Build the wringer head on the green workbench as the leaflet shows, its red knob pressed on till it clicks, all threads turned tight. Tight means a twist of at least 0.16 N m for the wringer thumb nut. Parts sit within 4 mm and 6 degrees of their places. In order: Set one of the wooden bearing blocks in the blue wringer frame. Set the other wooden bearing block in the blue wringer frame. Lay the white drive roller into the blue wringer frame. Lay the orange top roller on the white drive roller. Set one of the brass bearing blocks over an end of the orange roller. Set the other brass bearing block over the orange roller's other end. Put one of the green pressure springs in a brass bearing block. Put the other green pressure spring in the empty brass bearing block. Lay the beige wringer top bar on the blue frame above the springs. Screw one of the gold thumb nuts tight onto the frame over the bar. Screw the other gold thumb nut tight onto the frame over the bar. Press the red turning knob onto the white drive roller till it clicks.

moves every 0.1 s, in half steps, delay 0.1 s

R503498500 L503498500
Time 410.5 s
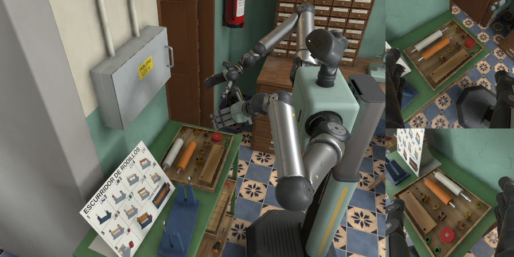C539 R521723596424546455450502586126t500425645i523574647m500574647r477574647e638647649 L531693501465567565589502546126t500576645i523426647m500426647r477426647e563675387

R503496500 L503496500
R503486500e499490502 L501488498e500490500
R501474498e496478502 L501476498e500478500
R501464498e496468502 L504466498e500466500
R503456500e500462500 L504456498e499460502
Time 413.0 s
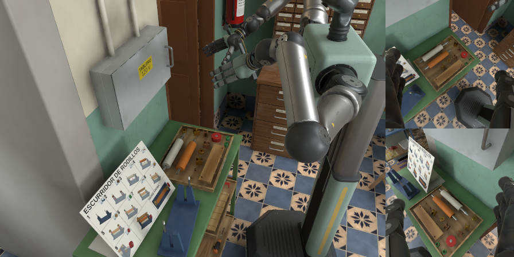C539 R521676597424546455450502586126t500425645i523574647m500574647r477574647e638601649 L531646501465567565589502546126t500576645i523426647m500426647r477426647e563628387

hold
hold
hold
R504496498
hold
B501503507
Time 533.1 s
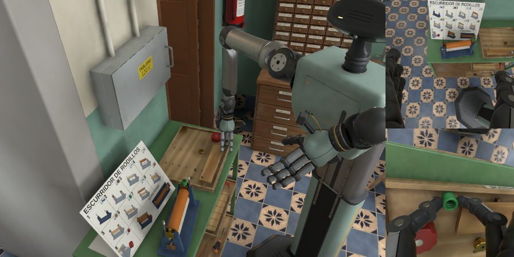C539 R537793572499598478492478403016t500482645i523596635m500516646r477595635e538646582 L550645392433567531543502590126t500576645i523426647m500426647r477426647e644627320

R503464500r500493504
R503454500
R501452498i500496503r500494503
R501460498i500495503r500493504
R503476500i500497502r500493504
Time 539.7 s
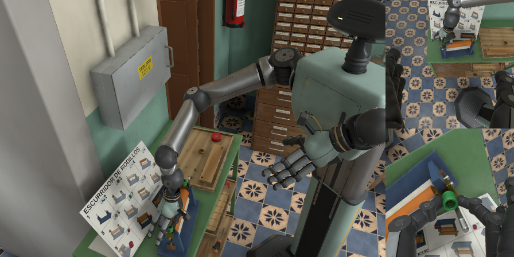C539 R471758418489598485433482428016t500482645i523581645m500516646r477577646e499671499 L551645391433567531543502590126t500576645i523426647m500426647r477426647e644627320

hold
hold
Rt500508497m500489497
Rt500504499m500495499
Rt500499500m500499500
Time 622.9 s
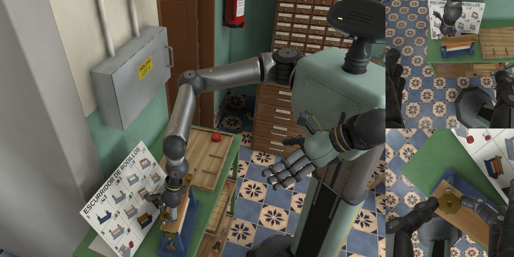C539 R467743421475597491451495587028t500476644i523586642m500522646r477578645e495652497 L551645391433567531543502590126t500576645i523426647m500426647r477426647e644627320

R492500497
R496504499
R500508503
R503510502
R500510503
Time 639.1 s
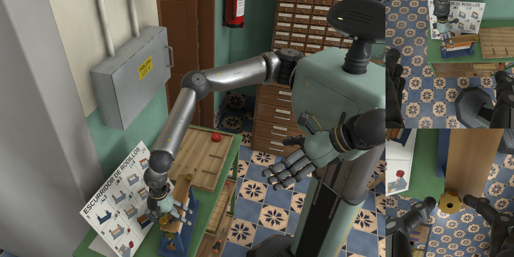C539 R465749420501600500600499509038t500471645i523602629m500527647r477600632e499641478 L551645391433567531543502590126t500576645i523426647m500426647r477426647e644627320

R502500504500398500500r500504496e501506491
R502498501500396500500
R503498502497398500500e500502497
R502496501497398500500e498510499
R501500506499396502500r500504496e500510497
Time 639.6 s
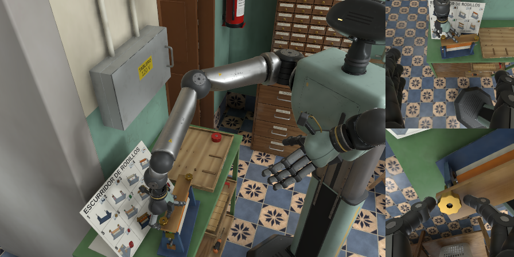C539 R465749419501600500548500588038t500471645i523602629m500527647r477599632e499640477 L551645391433567531543501590126t500576645i523426647m500426647r477426647e644627320

R502500504499396502500e501506496
R500496503499398502500e502500494
R503500502500398500500r500504496e503504490
R502500501500406500500t500502500m500497500
R500498503498434499500t500504500m500495500
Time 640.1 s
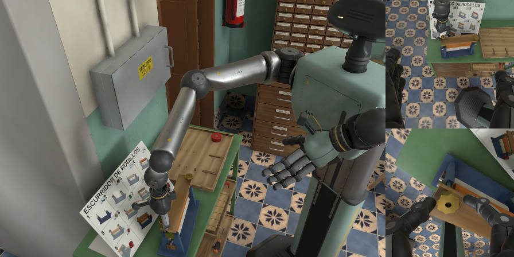C539 R465749420500600500454500589038t500471645i523602629m500527647r477599633e499641477 L551645391433567531543502590126t500576645i523426647m500426647r477426647e645627320

R502496504498464499500m500495500r500504496
R502498504500484500500t500504500m500495500
Rt500502500m500495499
Rt500510497i500497503m500484494r500502498
Rt500518493i500494505m500472487r500499501
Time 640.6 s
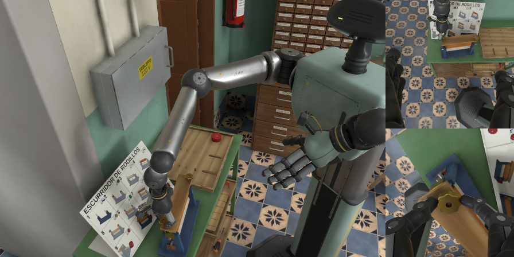C539 R465749420501600500427500568030t500474645i523602629m500522647r477598633e499639476 L551645391433567531543502590126t500576645i523426647m500426647r477426647e644627320

Rt500522491i500494505m500468484r500496503
Ri500494505r500495504
Rt500523492i500494505m500468485r500495504
R504496505i500493505r500495504
Ri500493505
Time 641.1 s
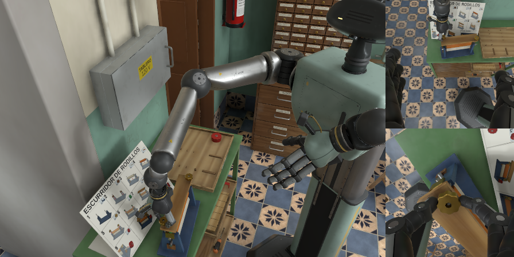C539 R465749420501600500427500568026t500475644i523595636m500520646r477593637e499639476 L551645391433567531543501590126t500576645i523426647m500426647r477426647e644627320

hold
Ri500495503
R502496504500502500500
R502496504500532500500
R502496504500572500500t500522491i500498501
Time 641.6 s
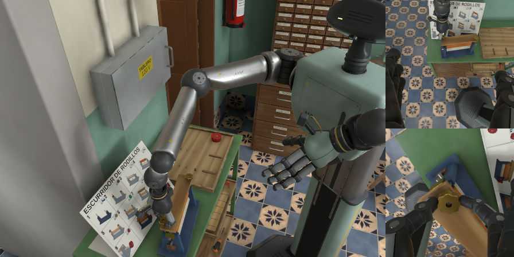C539 R465749420501600500427500569026t500476644i523586642m500520646r477588641e499639477 L551645391433567531543501590126t500576645i523426647m500426647r477426647e645627320

R502496504500596500500
R500496503500604500500i500498501
R500496503500604500500
R499496504500604500500
R499496504500604500500i500498501
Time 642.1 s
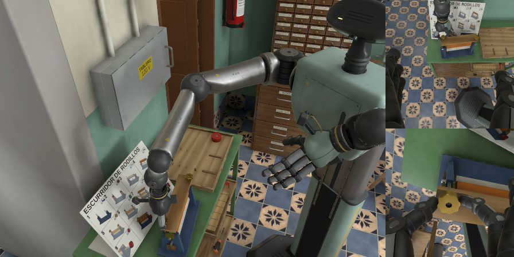C539 R465749420501600500503500600026t500476644i523583643m500520646r477588641e498645479 L551645391433567531543502590126t500576645i523426647m500426647r477426647e644627320

R499496504502602501500
R499496504502604501500
R499496504500604500500e500512493
R499496504500604500500
R498496506500604500500e502498494
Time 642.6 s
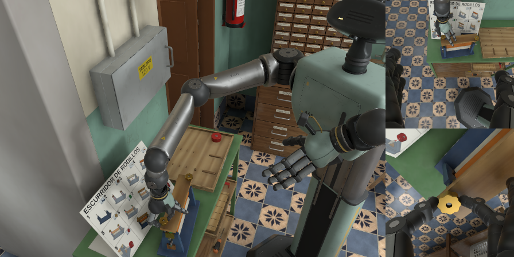C539 R465749420501600500585500553026t500476644i523582644m500520646r477588641e498651481 L551645391433567531543501590126t500576645i523426647m500426647r477426647e644627320

R498496506500604500500e501492491
R498496506500604500500
R498496506500604500500e502502494
R500496507501604498500e503494490
R500494507501604498500i500498500m500466483
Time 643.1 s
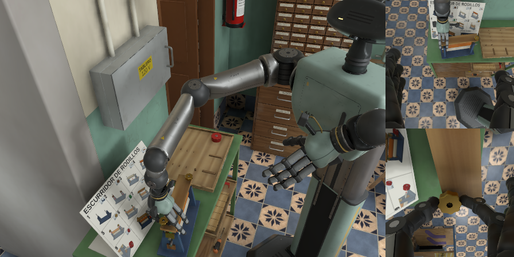C539 R465749419501600499591499459026t500477644i523582644m500521646r477588641e498651481 L551645391433567531543501590126t500576645i523426647m500426647r477426647e644627320

R500494507502604501500e502502494
R500496507502602501500i500498501e503496495
R501494506500602500500t500520492i500498501e502496494
R501494506500604500500e502500494
R501496506501604498500e504502491
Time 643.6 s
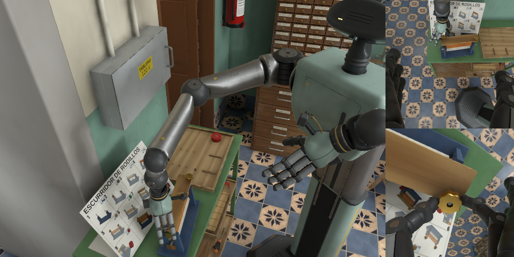C539 R465749419501600499517499401026t500477644i523579645m500521646r477588641e498651481 L551645391433567531543501590126t500576645i523426647m500426647r477426647e644627320

R501494506501604498500e503502490
R501494506502604501500e503500492
R501494506502604501500e503500495
R501494506500604500500e500496490
R501494506501604498500
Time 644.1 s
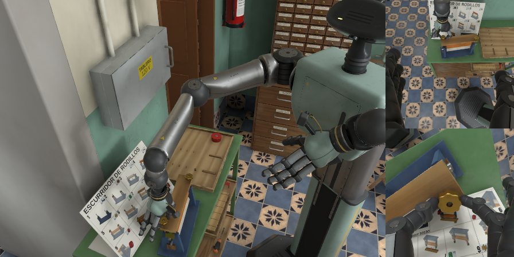C539 R465750420500600500427500431026t500477644i523578645m500521646r477588641e498651481 L551645391433567531543501590126t500576645i523426647m500426647r477426647e644627320

R501494506501604498500
R501494506500584500500e502512497
R499494504500556500500t500519493m500469486r500501499
R499494504500530500500t500509497m500485495
R501494506500514500500t500501500m500501500r500501500
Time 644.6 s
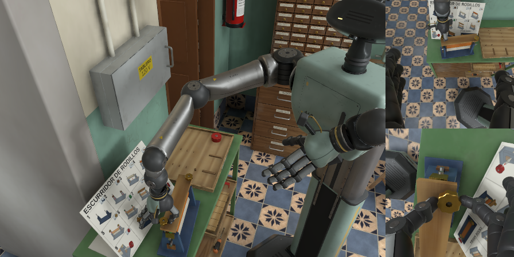C539 R465750420501600500400501506026t500476644i523578645m500520646r477587641e499653481 L551645391433567531543501590126t500576645i523426647m500426647r477426647e644627320

R502494504500500500500t500500499r500502499
R502496504500488500500m500501500
R500498503500458500500t500500499m500501500
R500498503499422502500t500499500m500502500
R503498502499402502500t500498500m500504500
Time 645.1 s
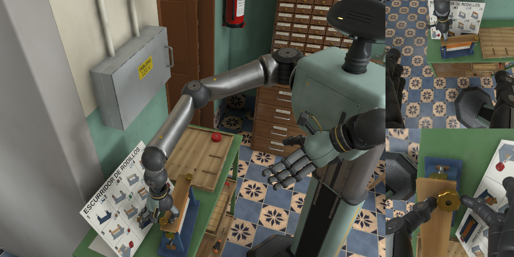C539 R465749420501600500400501498031t500473644i523578645m500523647r477588641e499653481 L551645391433567531543502590126t500576645i523426647m500426647r477426647e644627320

R503498502500398500500t500498500m500503500e503474485
R503500502500396500500i500507497m500503500r500504497
R502498501498396499500i500515491r500509493
R503498502498398499500i500518489
R502498504499398502500
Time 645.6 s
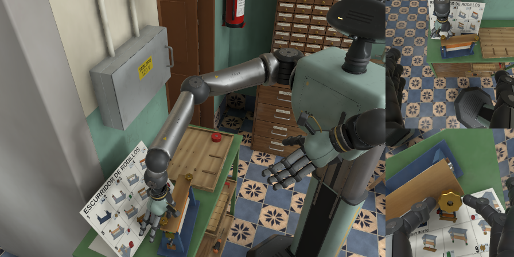C539 R465749420501600500444500417037t500471644i523584642m500527647r477589640e498647480 L551645391433567531543501590126t500576645i523426647m500426647r477426647e644627320

R502498504499396502500i500510493r500512490e505476486
R502498504500396500500t500500501i500507495
R503498502500398500500i500505496
R503498502497398500500r500505495e501498496
R502498504497398500500r500503498e500506500
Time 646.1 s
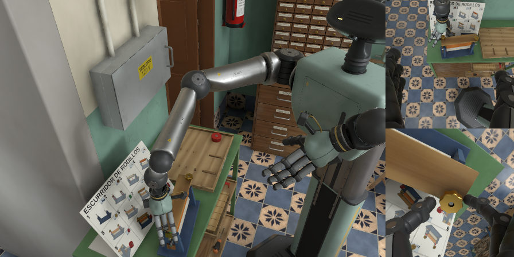C539 R465749420501600500538500407038t500471645i523601631m500527647r477599633e499641477 L551645391433567531543502590126t500576645i523426647m500426647r477426647e644627320

R499500504499396502500e501508496
R500500503500396500500r500504496e503508490
R500498503500396500500r500502498e503504490
R503496502499396502500e501500496
R503498502499398502500e502502494
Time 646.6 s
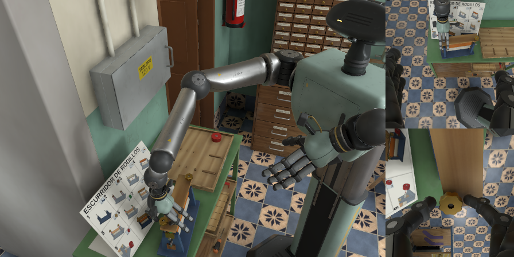C539 R465749420501600500598499480038t500471645i523602630m500527647r477602630e499642478 L551645391433567531543502590126t500576645i523426647m500426647r477426647e644628320

R502502504500398500500e503508490
R500498503498396499500e501506491
R500498503497396500500e501504498
R502500504499396502500e503502495
R503500502499398502500e502504494
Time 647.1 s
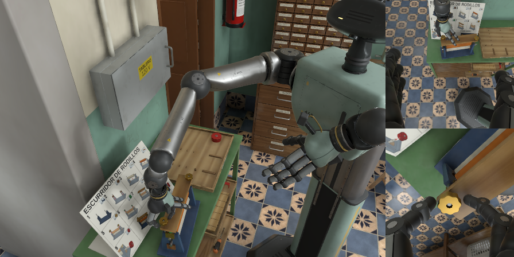C539 R465749420501600500571500571038t500471645i523602629m500527647r477602629e499641478 L551645391433567531543502590126t500576645i523426647m500426647r477426647e644627320

R502496501499398502500e502502494
R502498504500398500500e501504491
R502498504500396500500e501504491
R503500502498396499500e500508493
R502498501497398500500t500501500m500499500
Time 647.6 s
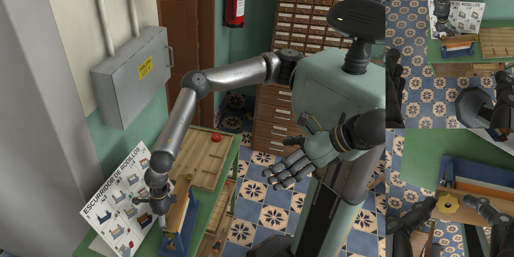C539 R465749420500600500481500598038t500471645i523602629m500527647r477602629e499641478 L551645391433567531543502590126t500576645i523426647m500426647r477426647e644628320

R502500504499420502500t500505500m500495500
R502496504500450500500t500506500m500494500
R502496501500476500500t500506500m500494500
R500498503500492500500t500502499m500498499
Rt500509497i500499501m500487496r500498502
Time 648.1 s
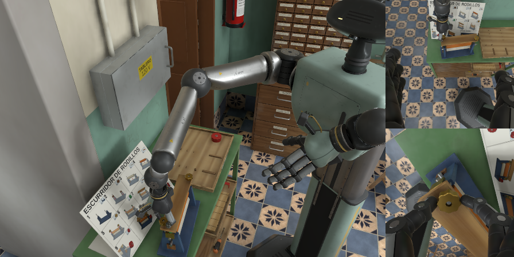C539 R465749420500600500427500569030t500475646i523602629m500523647r477602629e499639476 L551645391433567531543502590126t500576645i523426647m500426647r477426647e644627320

Rt500517493i500496504m500475489r500494505
Rt500524490i500493506m500467484
R502498504500532500500i500493506r500494505
R500496503500574500500t500524490i500493505m500468484r500494505
R500496503500598500500i500493505r500493505
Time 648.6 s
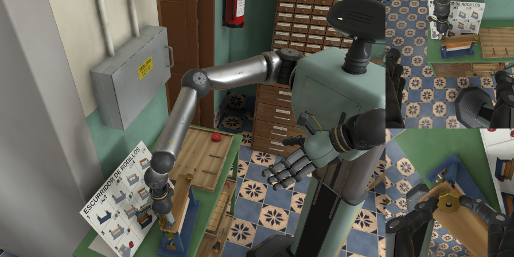C539 R465750420501600500434500575026t500476645i523597634m500520646r477597634e499640477 L551645391433567531543501590126t500576645i523426647m500426647r477426647e644627320

R500496503500604500500r500493505
R499496504500604500500i500494504
R499496504500602500500i500495503r500495503
R498496503502604501500
R497496505502604501500i500497502
